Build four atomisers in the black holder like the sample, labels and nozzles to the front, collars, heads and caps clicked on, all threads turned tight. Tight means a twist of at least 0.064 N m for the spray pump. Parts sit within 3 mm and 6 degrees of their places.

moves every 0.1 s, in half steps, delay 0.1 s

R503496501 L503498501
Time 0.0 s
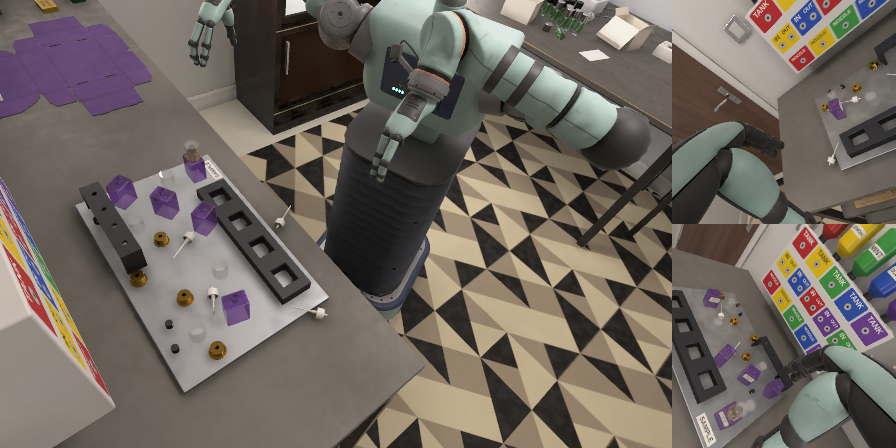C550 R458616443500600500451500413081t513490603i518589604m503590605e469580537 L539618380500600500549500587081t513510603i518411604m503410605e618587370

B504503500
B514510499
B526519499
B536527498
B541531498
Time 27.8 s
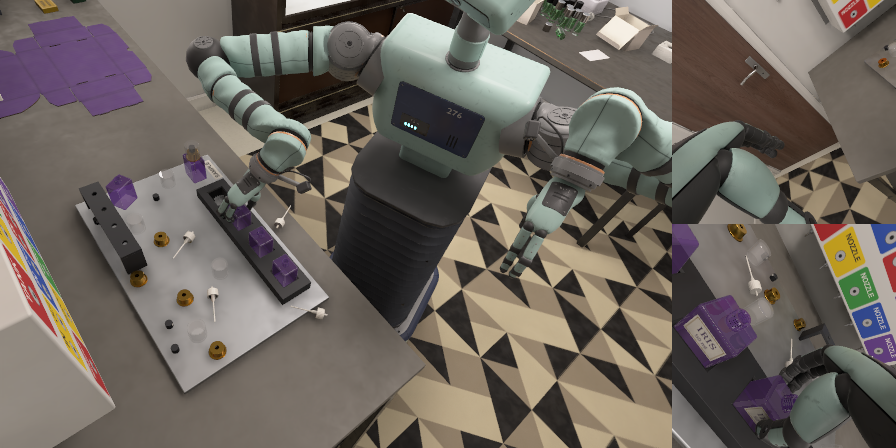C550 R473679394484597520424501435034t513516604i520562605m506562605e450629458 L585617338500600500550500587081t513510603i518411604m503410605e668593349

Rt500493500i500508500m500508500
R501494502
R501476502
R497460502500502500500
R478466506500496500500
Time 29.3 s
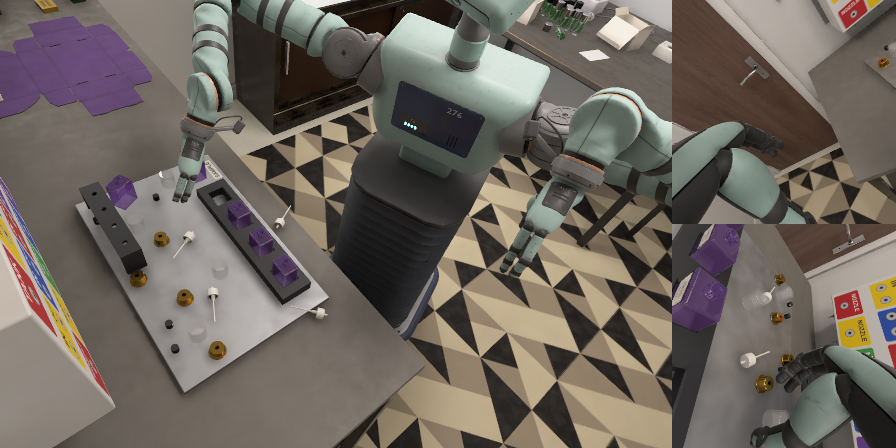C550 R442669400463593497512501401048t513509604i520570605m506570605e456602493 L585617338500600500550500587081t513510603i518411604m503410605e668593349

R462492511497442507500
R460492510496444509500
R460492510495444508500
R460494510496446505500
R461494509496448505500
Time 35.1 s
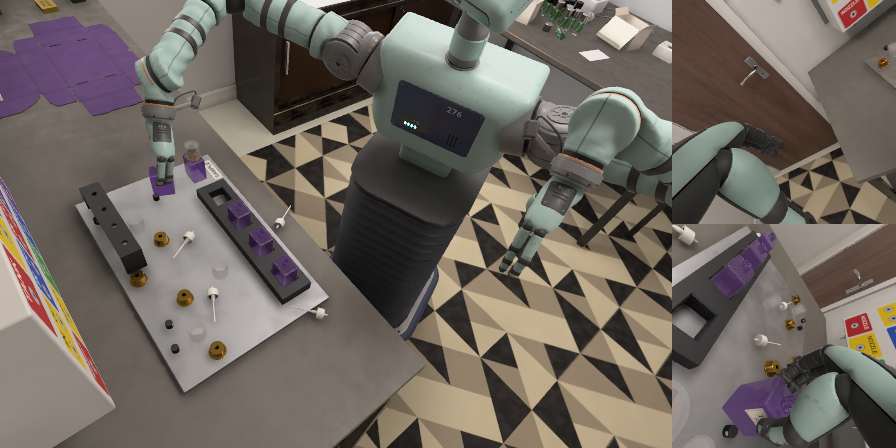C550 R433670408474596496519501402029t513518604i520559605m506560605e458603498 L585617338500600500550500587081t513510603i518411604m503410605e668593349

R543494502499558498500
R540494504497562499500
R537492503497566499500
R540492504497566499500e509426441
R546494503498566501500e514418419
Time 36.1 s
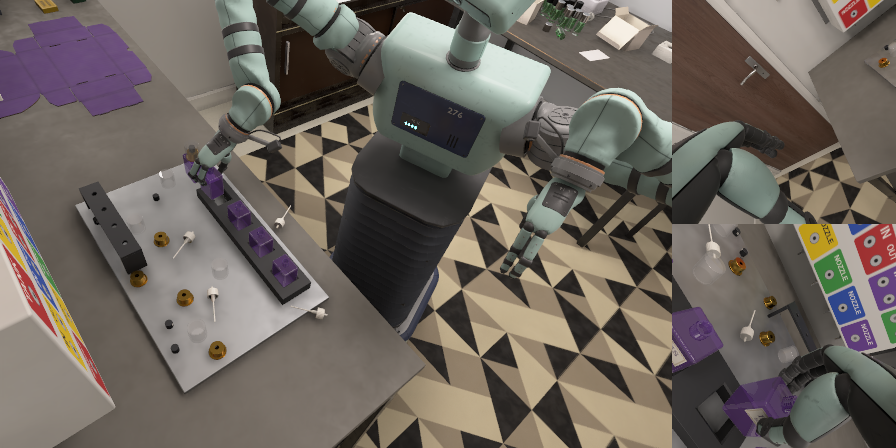C550 R459670410482596520424500435029t513518604i520559605m506560605e465578470 L585617338500600500550500587081t513510603i518411604m503410605e668593349

Re502500487
R501496502
hold
hold
hold
R500506500e498508489
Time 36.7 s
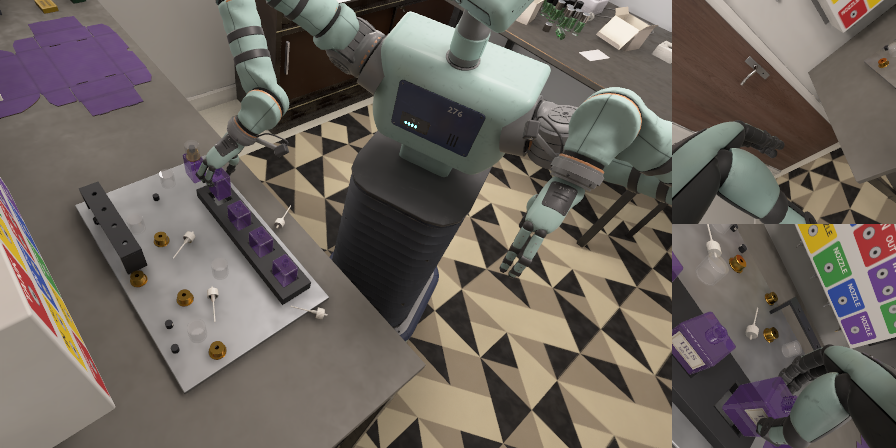C550 R460670410484597520423500436029t513518604i520559605m506560605e465578469 L585617338500600500550500587081t513510603i518411604m503410605e669593349

R499516498e494514483
R499522498e493516481
R500522500e493516481
R501522502e492516486
R501518502e493516488
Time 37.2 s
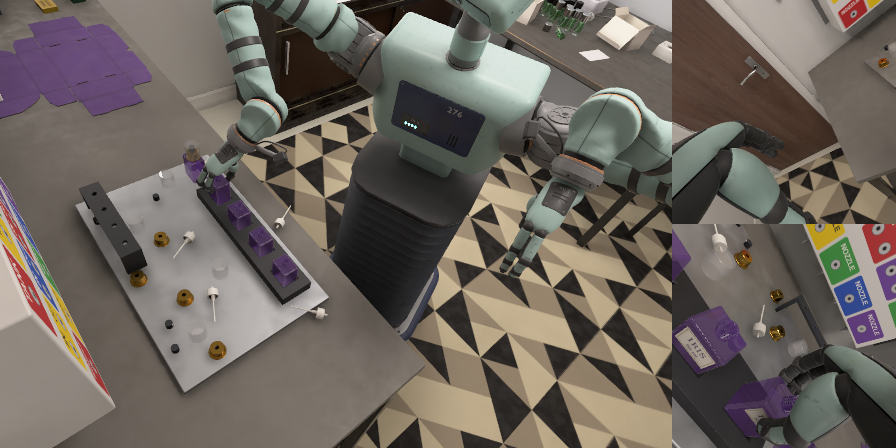C550 R460676409484597520423500436029t513518604i520559605m506560605e463582465 L585617338500600500550500587081t513510603i518411604m503410605e669593349

R502510503e497512490
R503500501e498504497
hold
hold
hold
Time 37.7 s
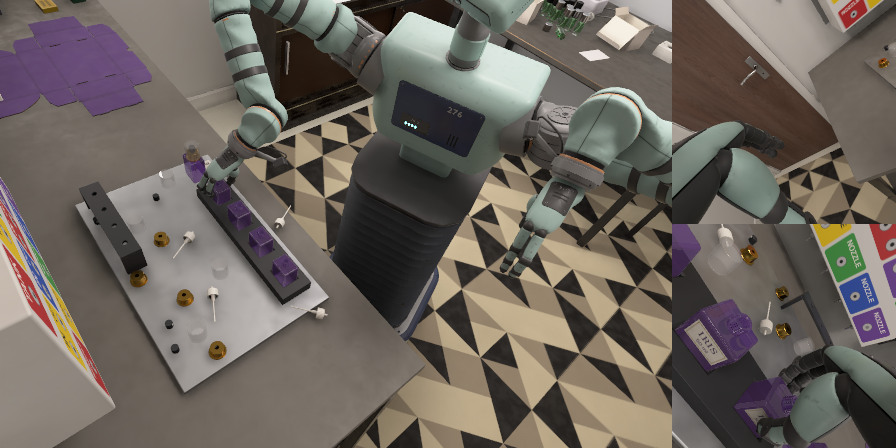C550 R460679409484597520423500436029t513518604i520559605m506560605e462584465 L585617338500600500550500587081t513510603i518411604m503410605e669593349

hold
R499496503
hold
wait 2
Rt501508498i500496499m500496499
Rt501500500i500499500m500499500
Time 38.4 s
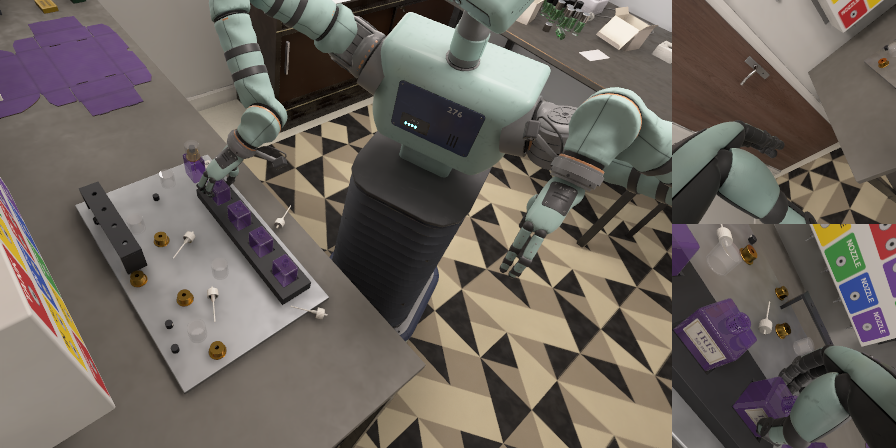C550 R460678410484597520423500436029t513518604i520559605m506560605e462584465 L585617338500600500550500587081t513510603i518411604m503410605e669593349

Rt500499500i500501500m500501500
Rt500499500i500502500m500502500
R501496502500498500500t500499500i500503500m500503500
Rt500498500i500503500m500503500
R501498502500498500500t500496500i500505500m500505500
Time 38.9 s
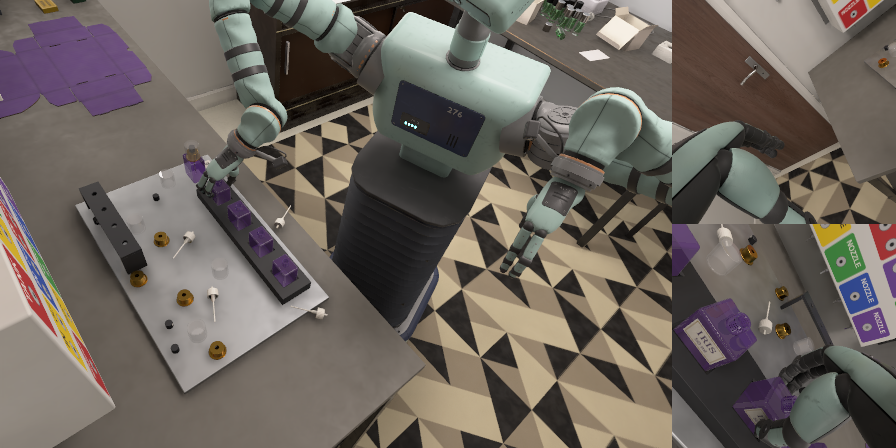C550 R460678410484597520423500436035t513515604i520562605m506562605e462584465 L585617338500600500550500587081t513510603i518411604m503410605e669593349

hold
hold
hold
R501496502
hold
R501492502
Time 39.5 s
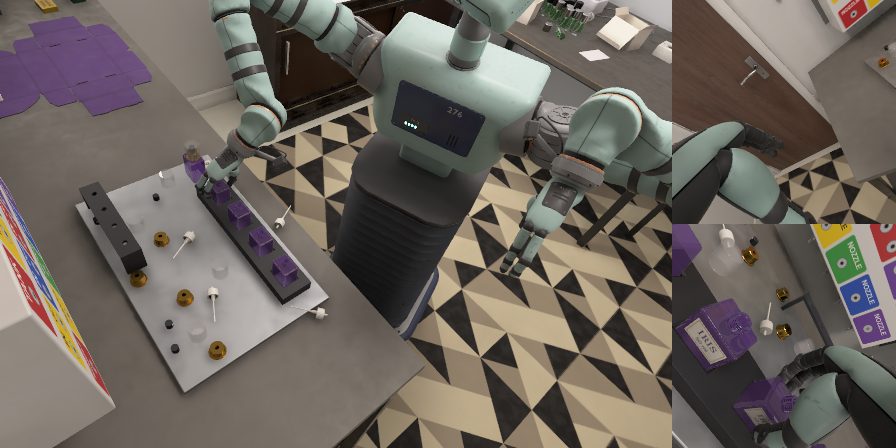C550 R460678410484597520424500435042t513512604i520567605m506567605e462584466 L585617338500600500550500587081t513510603i518411604m503410605e668593349

R501470502
R501442502
R499412503
R499388503
R501378502e504502565
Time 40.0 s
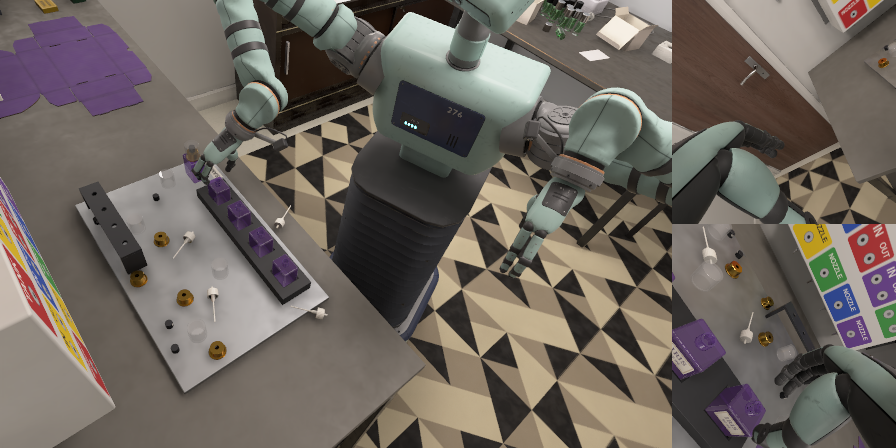C550 R459661410484597519424500435043t513512604i520567605m506567605e463581479 L585617338500600500550500587081t513510603i518411604m503410605e669593349

R501380502e502508550
R501402502
R501430502
R501462502
R501484502
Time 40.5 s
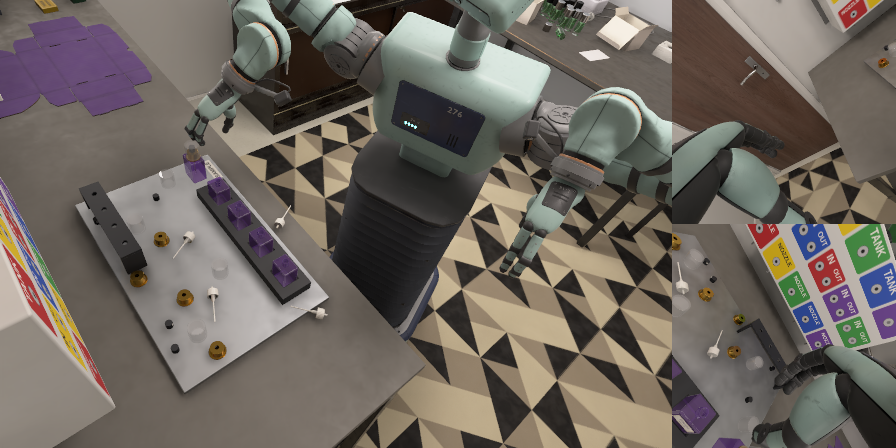C550 R459639410484597519424500435043t513512604i520567605m506567605e463583487 L585617338500600500550500587081t513510603i518411604m503410605e668593349

hold
hold
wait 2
R500498504502498499500
R497496507
R495494508503496501500e505492504
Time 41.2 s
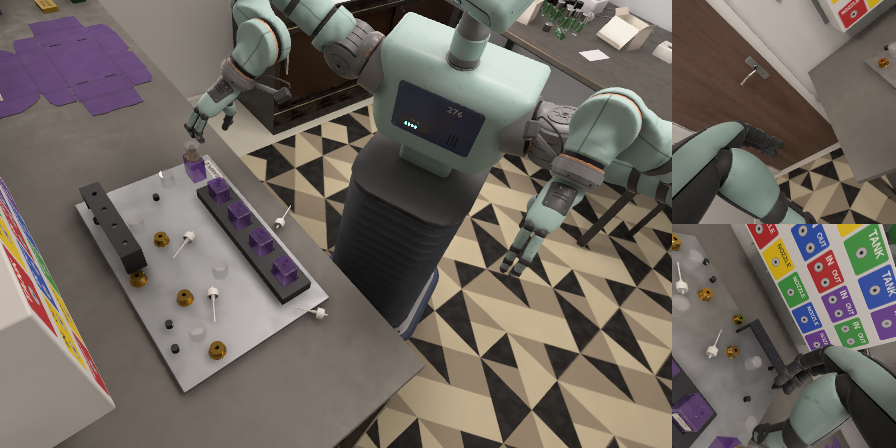C550 R459638410484597520424501435043t513512604i520567605m506567605e463583488 L585617338500600500550500587081t513510603i518411604m503410605e668593349

R495494510504494500500e510486505
R493492511506494499500e508490509
R491492512506494499500e506494510
R489492513505492497500e508494516
R489492516504490495500e509494518
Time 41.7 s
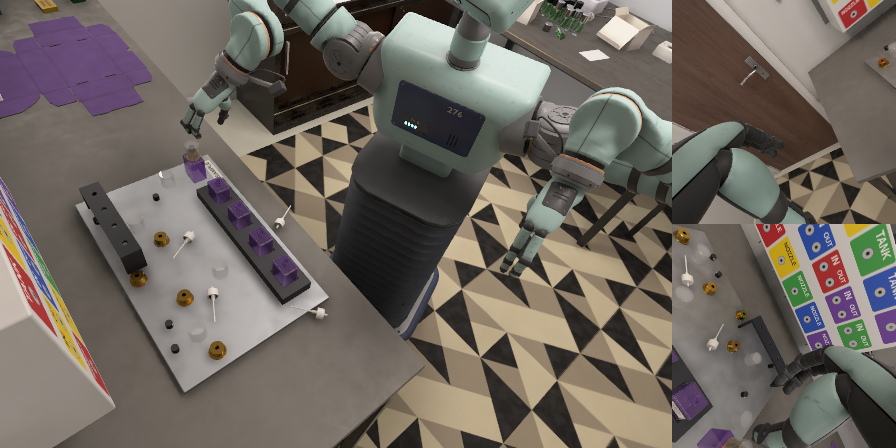C550 R456637413484596524429506430043t513512604i520567605m506567605e465582492 L585617338500600500550500587081t513510603i518411604m503410605e668593349

R489492516504490495500e508496521
R490490518504488495500e509498523
R490492518503486493500e509502523
R490492515500486493500e506506525
R492492514499484491500e503512524
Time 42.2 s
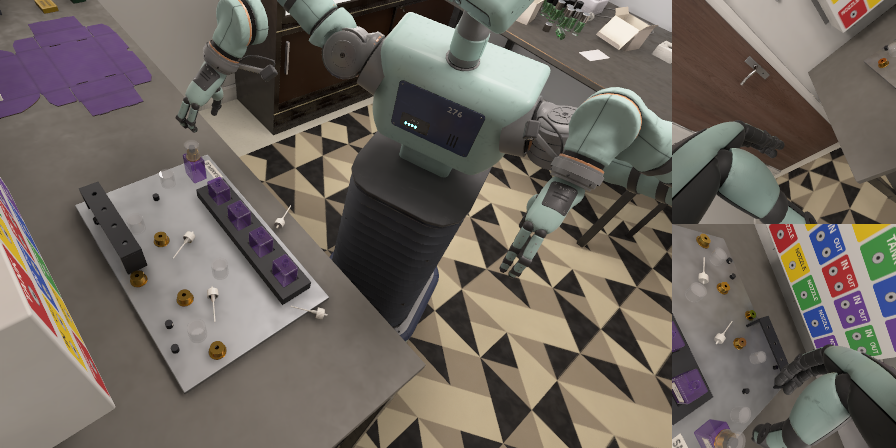C550 R453636416487596524439512422043t513512604i520567605m506567605e467582498 L585617338500600500550500587081t513510603i518411604m503410605e668593349

R496494512498482489500e500518523
R500496507497482490500e496522521
R502498503494480490500e494524518
R506498499492478491500e493526516
R509498495492478491500e493526511
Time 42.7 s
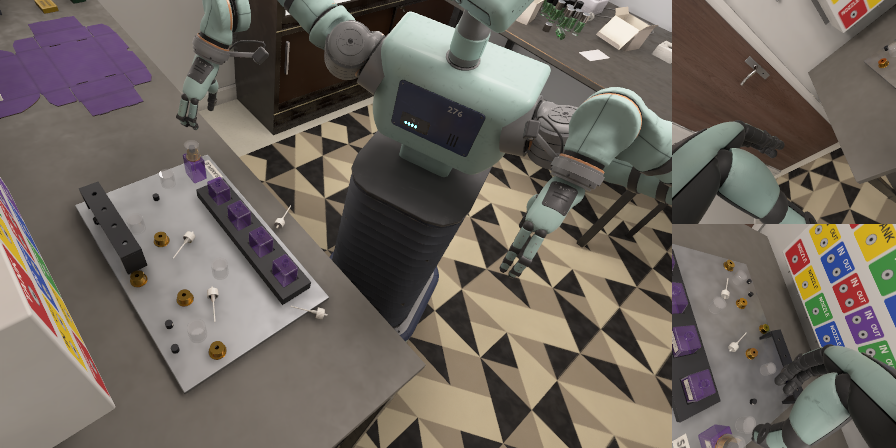C550 R453636417492598518456513411043t513512604i520567605m506567605e468587504 L585617338500600500550500587081t513510603i518411604m503410605e669593349

R510498494492478491500e494526509
R512498493490478492500e492526507
R514498489489478493500e492522502
R516498488489478493500e492518502
R517498490491480494500e493518500
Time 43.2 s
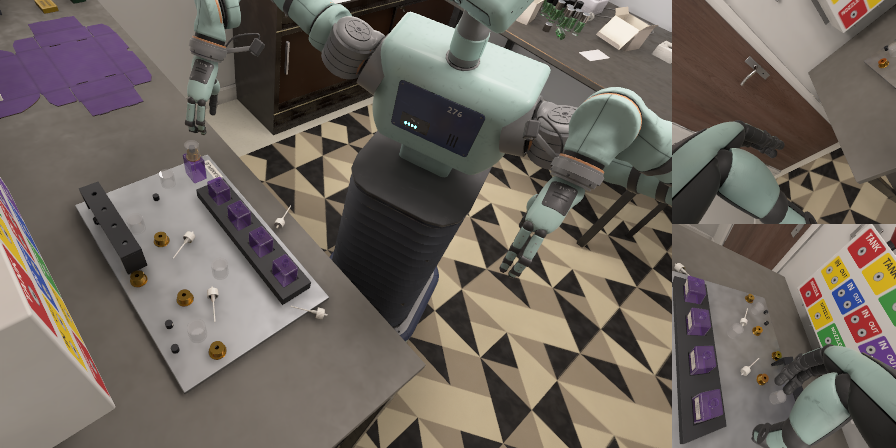C550 R456636414497600509474508404043t513512604i520567605m506567605e466592506 L585617338500600500550500587081t513510603i518411604m503410605e668593349

R514496489492484495500e492514495
R514498489493486497500e492512495
R513496490492488498500e495512499
R510496494495490499500e495510499
R508496498497492499500e496506498
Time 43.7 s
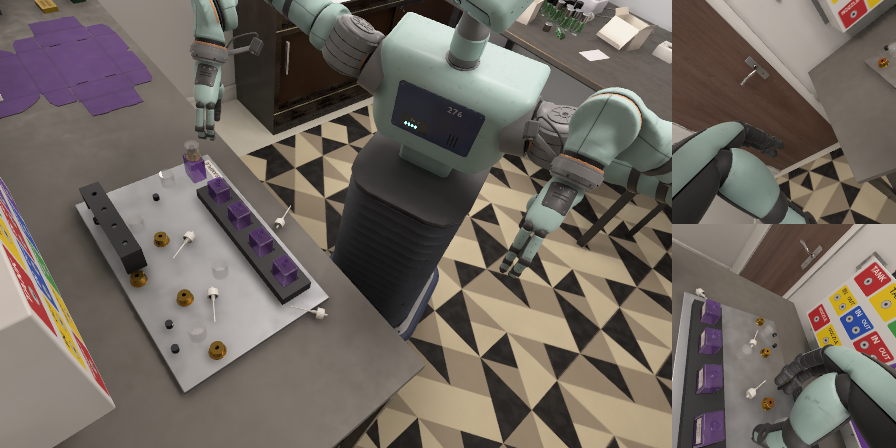C550 R460636410500600501489501401043t513512604i520567605m506567605e465597506 L585617338500600500550500587081t513510603i518411604m503410605e668593349

R504498500497496499500
R503498501
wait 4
Rt500499500i500502500
Rt500495501i498507501m499492498
Rt500487501i496515501m498478484
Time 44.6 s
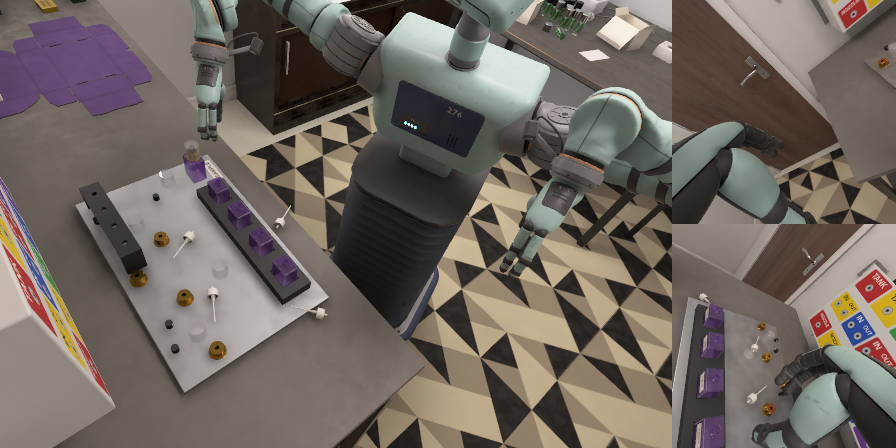C550 R460636410500600500491500400044t513511604i520568605m506566605e465597507 L585617338500600500550500587081t513510603i518411604m503410605e668593349

Rt500482499i495518499m499472468
Rt500483498i494514497m501480464
Rm501492478
Rt500495499m501498491
Rm500499495
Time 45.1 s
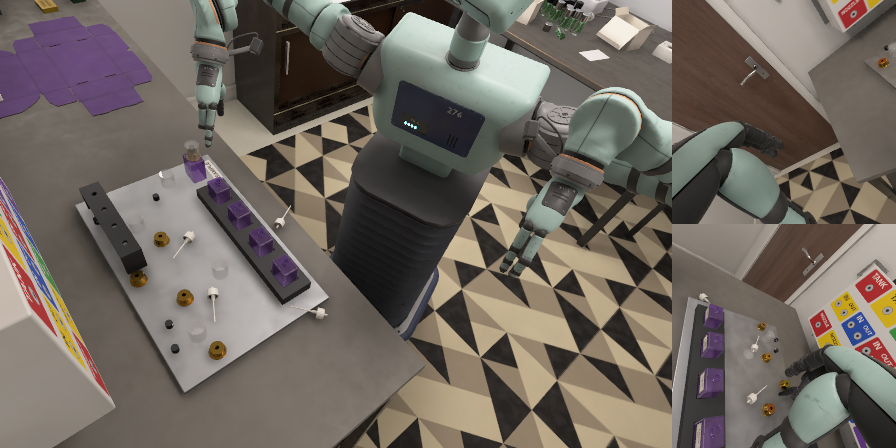C550 R460636410500600500491500400060t513490603i513588604m505537567e465597507 L585617338500600500550500587081t513510603i518411604m503410605e668593349

Rm500500495
hold
Rm500500499
hold
hold
R524510493501490497500t500502501i500495502
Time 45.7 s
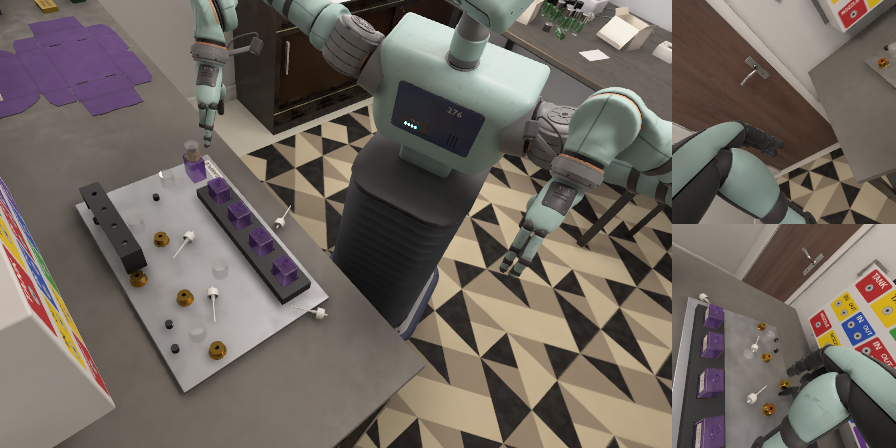C550 R460636410500600500491500400061t513489603i513589603m505536563e465597507 L585617338500600500550500587081t513510603i518411604m503410605e668593349

R546524487500476496500t500507501i500487502
R553542484500460493500t500512501i500483501
R552556485502446487500t500512501
R547560485503440486500i500490500
R540558485504438488500t500506499
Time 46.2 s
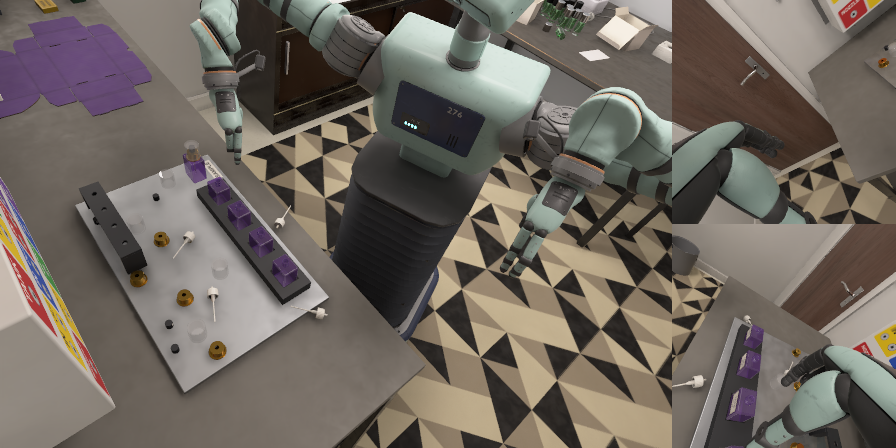C550 R473649406508600503531501405038t513503606i513570605m505536563e460596498 L585617338500600500550500587081t513510603i518411604m503410605e668593349

R538556486504438488500t500503498i500494500
R539556488505438490500t500507499i500496500
R541558487508438490500t500509500e473496402
R543560486508438490500t500503500i500494499m500500499e478502390
R548568483508442493500t500501500i500499500m500500499
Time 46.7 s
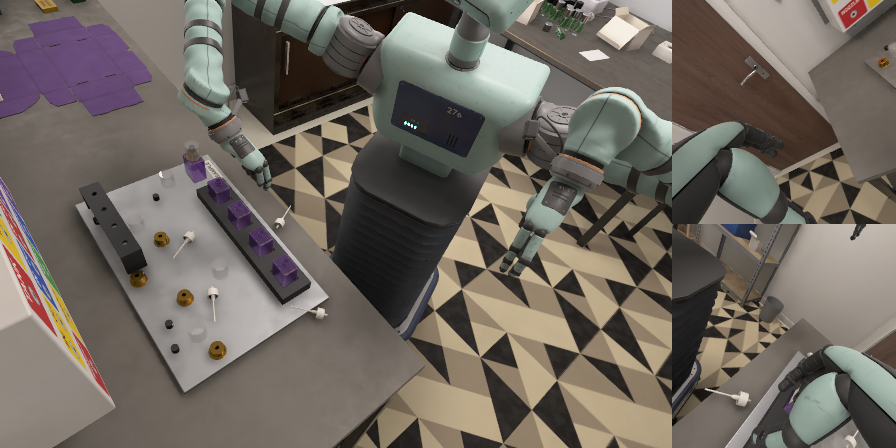C550 R484666402513598517579500438026t513512605i513563605m505536562e453595474 L585617338500600500550500587081t513510603i518411604m503410605e668593349

R554572481509448495500m500501500
R549556484505464497500t500507499i500495499m500500499
R539536491502480499500t500502500i500501500m500500501
R521516497t500504500i500498500
Rt499500500i500504500m500500501
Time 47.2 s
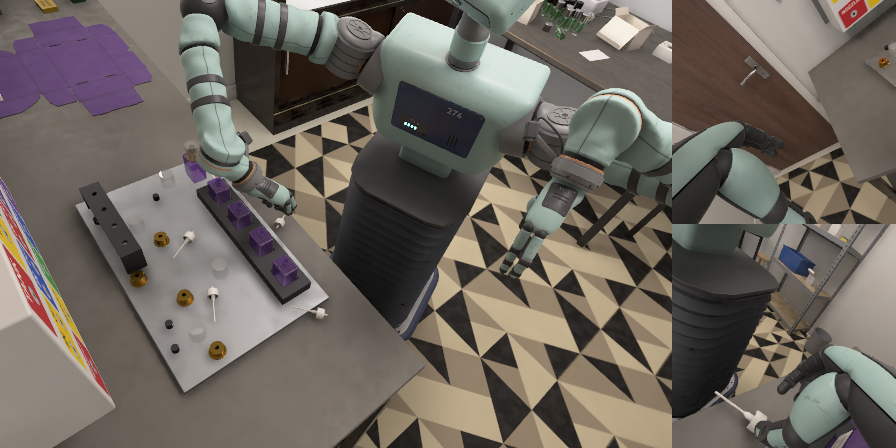C550 R495679399510596525593500464022t513514604i513562605m505536562e452601454 L585617338500600500550500587081t513510603i518411604m503410605e669593349

R501498502500500500500i500502500
hold
hold
R497520502
R495542503499502503500
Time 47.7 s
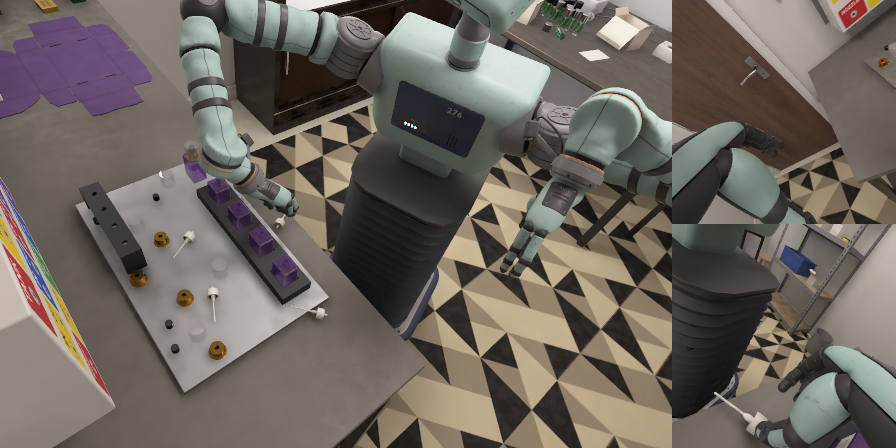C550 R495681398510596525593500464023t512515604i513563605m505537563e452602454 L585617338500600500550500587081t513510603i518411604m503410605e669593349

R497548502e496538489
R498542501t501500500e497540490
R501524502e499524494
R501506502e500510496
hold
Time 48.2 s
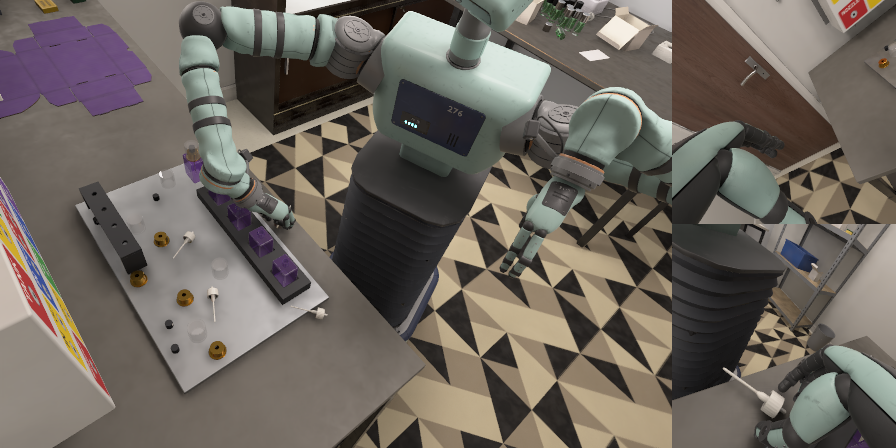C550 R494691399509596525593501463023t513515604i513563605m505537563e451609452 L585617338500600500550500587081t513510603i518411604m503410605e669593349

R501496502
Rt500503500i500498500
Rt500505500i500496500
Ri500496500
Rt500504500i500496500
Rt500504500i500496500
